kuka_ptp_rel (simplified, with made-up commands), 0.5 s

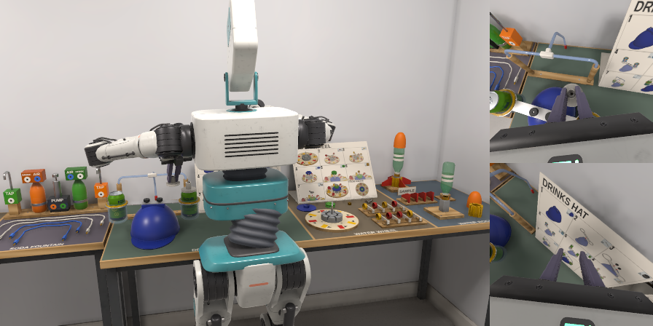R joints 79 34 -67 101 -110 87 32, 548 -96 255, 36 21 -91, 51 -86 0, 42. L joints 69 54 -72 135 -130 99 88, 446 225 203, 51 12 -85, 25 -97 1, 20. Torso joints 380. Base. Camera -1192 276 693, 94 -21 -26, -22 -97 -1

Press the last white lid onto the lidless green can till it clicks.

R: PTP_REL {A1 -0.16, A2 0.04, A3 -0.08, A4 0.07, A5 -0.14, A6 -0.14, A7 0.02}
L: PTP_REL {A1 2.34, A2 11.61, A3 1.90, A4 -0.68, A5 7.32, A6 10.51, A7 21.62}
L: GRIP(0.2)
SET_torso({t1 1.5})
